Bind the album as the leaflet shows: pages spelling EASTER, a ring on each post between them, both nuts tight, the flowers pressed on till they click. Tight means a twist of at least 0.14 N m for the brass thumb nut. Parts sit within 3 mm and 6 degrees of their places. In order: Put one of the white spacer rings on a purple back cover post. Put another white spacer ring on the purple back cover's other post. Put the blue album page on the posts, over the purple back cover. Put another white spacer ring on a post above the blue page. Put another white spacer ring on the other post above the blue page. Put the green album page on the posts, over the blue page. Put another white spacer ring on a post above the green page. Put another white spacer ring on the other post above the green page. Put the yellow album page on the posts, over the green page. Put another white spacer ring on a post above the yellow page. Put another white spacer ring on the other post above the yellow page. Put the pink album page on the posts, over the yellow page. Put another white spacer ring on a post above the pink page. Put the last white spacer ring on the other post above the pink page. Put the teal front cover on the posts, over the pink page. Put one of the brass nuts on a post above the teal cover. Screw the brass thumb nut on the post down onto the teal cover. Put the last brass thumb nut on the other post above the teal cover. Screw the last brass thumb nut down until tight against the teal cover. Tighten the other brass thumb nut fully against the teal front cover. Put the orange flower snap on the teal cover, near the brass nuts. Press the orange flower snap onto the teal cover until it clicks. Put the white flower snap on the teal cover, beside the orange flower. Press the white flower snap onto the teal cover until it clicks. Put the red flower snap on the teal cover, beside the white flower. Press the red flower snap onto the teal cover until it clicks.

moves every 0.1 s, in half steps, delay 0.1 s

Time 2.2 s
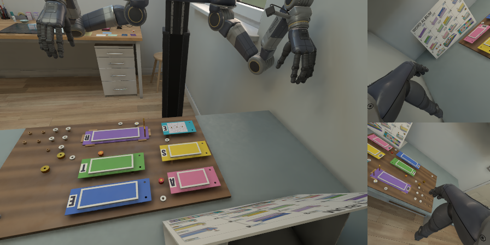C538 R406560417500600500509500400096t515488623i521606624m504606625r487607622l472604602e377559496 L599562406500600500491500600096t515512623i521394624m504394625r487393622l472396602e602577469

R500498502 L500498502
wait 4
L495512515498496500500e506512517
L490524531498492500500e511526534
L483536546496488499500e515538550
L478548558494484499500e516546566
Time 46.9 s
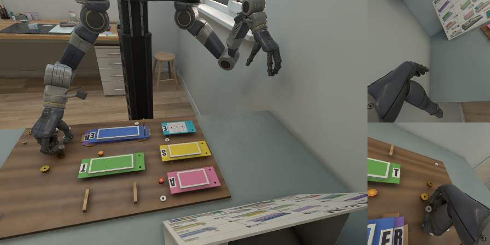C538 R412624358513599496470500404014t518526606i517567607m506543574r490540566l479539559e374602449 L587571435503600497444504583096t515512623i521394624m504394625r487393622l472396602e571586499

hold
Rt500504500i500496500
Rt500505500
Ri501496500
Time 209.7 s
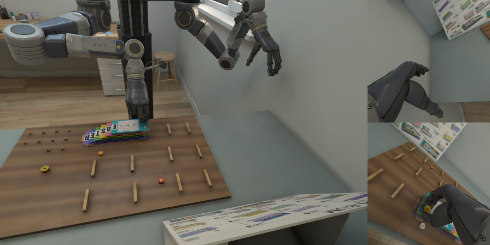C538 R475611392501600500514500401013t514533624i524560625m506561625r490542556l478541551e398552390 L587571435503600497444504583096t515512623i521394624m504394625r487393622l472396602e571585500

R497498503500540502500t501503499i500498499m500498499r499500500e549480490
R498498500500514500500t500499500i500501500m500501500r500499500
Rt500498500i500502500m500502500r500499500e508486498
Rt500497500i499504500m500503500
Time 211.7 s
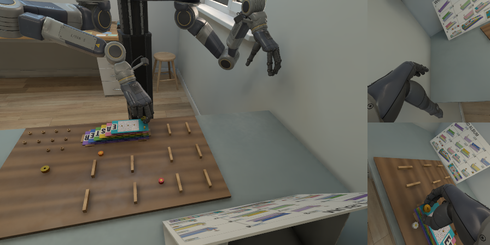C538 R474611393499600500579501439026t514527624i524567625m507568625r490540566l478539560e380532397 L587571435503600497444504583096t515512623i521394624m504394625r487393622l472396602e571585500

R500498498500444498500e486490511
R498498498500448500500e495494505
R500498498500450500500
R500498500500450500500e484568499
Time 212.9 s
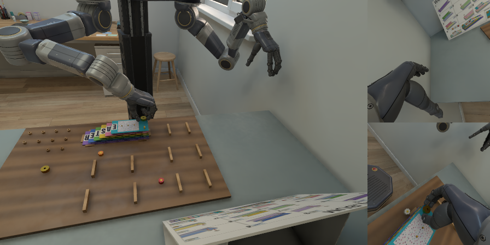C538 R474611392500600500583500555020t515529624i524564626m507564625r490540566l478539560e381554397 L587571435503600497444504583096t515512623i521394624m504394625r487393622l472396602e570585499

R498500500500514500500i500495500m500500499
R498500500500538502500t500503500i500499499m500500499
R498500500498556500500i499497499m500498499e465478518
R498500500498566500500t501508498i499495499m499494499r500500499l501500499e466458515
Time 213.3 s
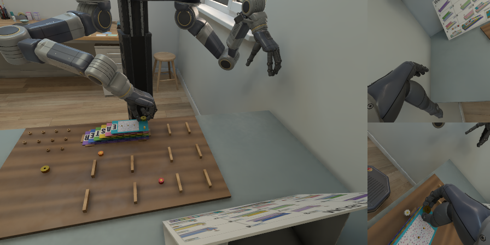C538 R474611392500600500590500544016t515531625i524560626m507564625r490540566l478539560e379554399 L587571435503600497444504583096t515512623i521394624m504394625r487393622l472396602e570585500

R498498500500570500500t501510497i498493498m499493498r500500497l501500497e479434508
R498500500500568500500t502510497i498492498m500493498
R498500500498562500500t502511496i498492497m500493497r500500497l501500497e506434499
R496498501498556500500t502513496i498491497m500493497r500500497l501500497
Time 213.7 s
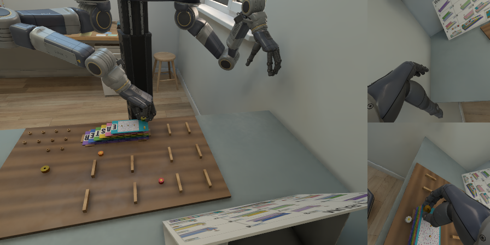C538 R474611392499600500600501495013t515533624i524560626m506563625r490540563l479539557e374541401 L587571435503600497444504583096t515512623i521394624m504394625r487393622l472396602e571586499

R497500503500556500500
R498500502500564500500t501512496r500500497l500500498
R498500500500570500500r500500497l500500498
R498498500498576500500
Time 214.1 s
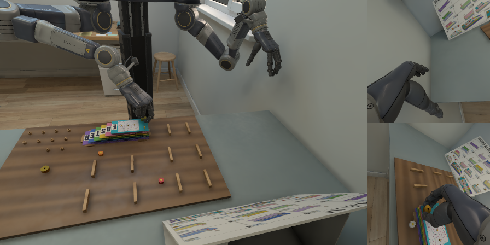C538 R475611393499600500588501453013t515534624i524560626m506563625r490540560l479539554e375539400 L587571435503600497444504583096t515512623i521394624m504394625r487393622l472396602e571586499

R498498500498588500500
R498500500498598500500r499501498l500501499e594558460
R498500500500602500500e613546462
R498500500500596500500
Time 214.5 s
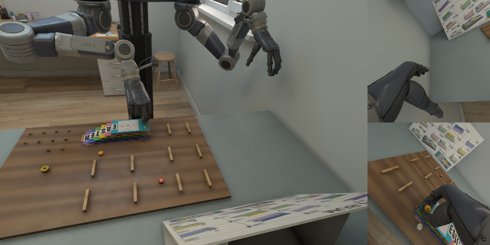C538 R475611393500600500542500409013t515533624i524560626m506563625r490540558l479539553e388552393 L587571435503600497444504583096t515512623i521394624m504394625r487393622l472396602e571586499

R496500501498578502500m500493498r500501499l500501499e592526482
R497498503498554502500t501508498i499495499m500496499e567492486
R497498503500528502500t500501500i500499500m500499500r500500501l500500501e537476490
R496498501500500500500t500499500i500501500m500501500r500499501l500499501e507466494
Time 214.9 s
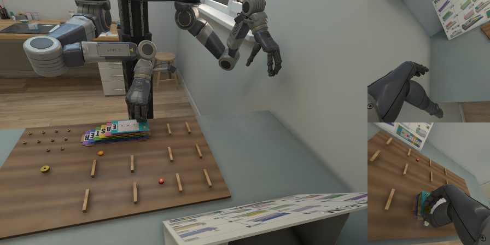C538 R475611392500600500485500401013t515533624i524560626m506562625r490541556l478541551e408557389 L587571435503600497444504583096t515512623i521394624m504394625r487393622l472396602e571585499

R496498501500470500500t500498500i500503500m500503500e475456497
R494498501500442500500t500497499i500504499m500504499
R496500501500420500500t500495500i500507500m500505500r500500501l501500501
R496500501500404500500t500496500i499505500m500502500r500500502l500500503
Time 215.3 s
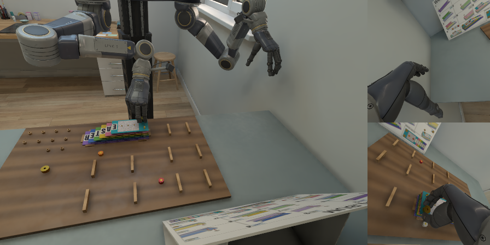C538 R475611392500600500511500401020t515530624i524563626m506566625r490540558l478540552e397547390 L587571435503600497444504583096t515512623i521394624m504394625r487393622l472396602e571585499

R496498501500398500500r500501504l501499503
R496498501500402500500r500500504l500500502
R498498502502412500500l500500502e444438534
R500498502502420498500r500500502l500500502e474420524
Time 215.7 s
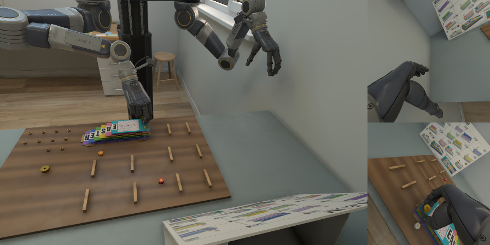C538 R474611392498600500569501427026t515527624i523568626m506568625r490541561l478539555e381540396 L587571435503600497444504583096t515512623i521394624m504394625r487393622l472396602e571585499

R500498500502432498500i501500499r500500502e487436515
R499496496499444496500r500500502l501500502e490480510
R499496496499450496500r500500502e485516507
R500498498500450498500r500500502l500500502e482556504
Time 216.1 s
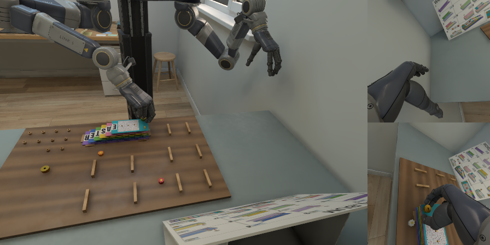C538 R474611392499600500596501471026t515527624i524567625m506567625r490540564l478539558e377528400 L587571435503600497444504583096t515512623i521394624m504394625r487393622l472396602e570585499

R498498500500444500500e482598502
R498498502500432500500l500500501e494622501
R498500502500424500500e519604494
R500500502500428500500
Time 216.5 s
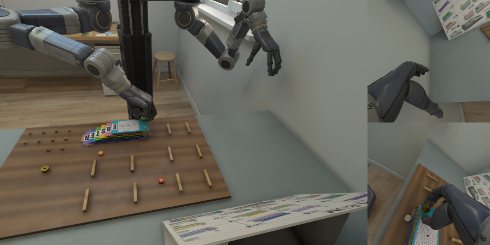C538 R474611392500600500599500514026t515527624i524568625m506567625r490540566l478539559e374547401 L587571435503600497444504583096t515512623i521394624m504394625r487393622l472396602e571585499

R502498502500440500500t500502500i499498500m500497500
R500498502500462500500t500504500i499497500m500495500
Ri500497500m500495500
Rt500504500i500497500m500495500
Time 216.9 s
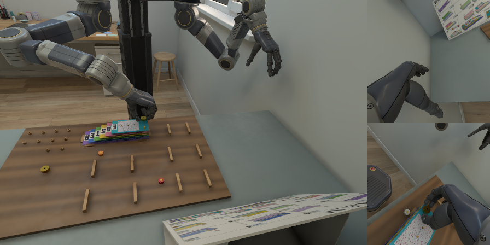C538 R474611392500600500583500555021t515529624i523565625m506564625r490541566l478539560e381556398 L587571435503600497444504583096t515512623i521394624m504394625r487393622l472396602e570585500

R498500500500504500500t500503500i500497500m500498500
R498502500500522500500t500503500i500497500m500500499e485488505
R498502502500546500500t500499500i500499500m500500499
R497500503498562500500t501504499m500496499
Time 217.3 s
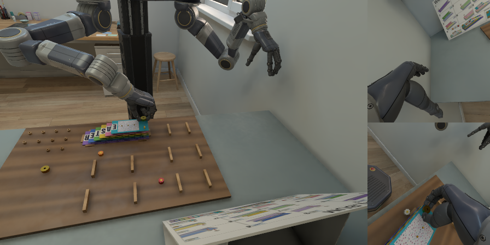C538 R474611392500600500587500549017t515531624i524563625m506563626r490541566l478539560e380555398 L587571435503600497444504583096t515512623i521394624m504394625r487393622l472396602e571586500

R498498502498570500500t502509497i499497499m500493498r500500497l501500497e466452515
R498498500500572500500t502514496i499495498m500491497e481428506
R498500500500566500500t501512496i499494498r500500497
R498498502500560500500m499490497r500500497l501500498e505440497
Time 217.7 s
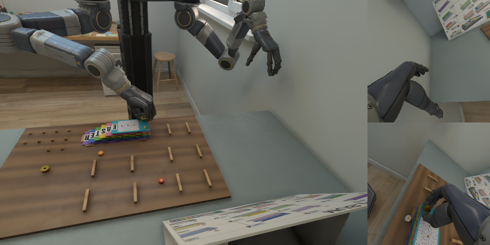C538 R474611392499600500600501501015t516533624i523562625m507563626r490540564l479539557e373544401 L587571435503600497444504583096t515512623i521394624m504394625r487393622l472396602e571586499

R498498502500558500500i499495499m499490496l500500498
R499500504500562500500t500510497i499496499m499491496r500500497l500500498
R498500502498570500500t500508498m500492497r500500497l500500498
R498498502498576498500m500492497l500501498
